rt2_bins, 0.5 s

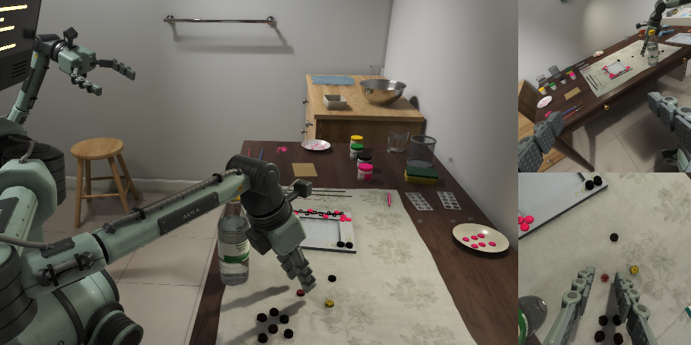R 300 -606 44, 38 -14 -91, -36 -93 0, 31. L 449 32 268, 19 -91 -37, -98 -16 -10, 116. Camera -218 -876 517, 74 51 -43, 57 -82 1

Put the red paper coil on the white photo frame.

0 130 125 120 128 128 128 187 128 128 128 128 128 128 0
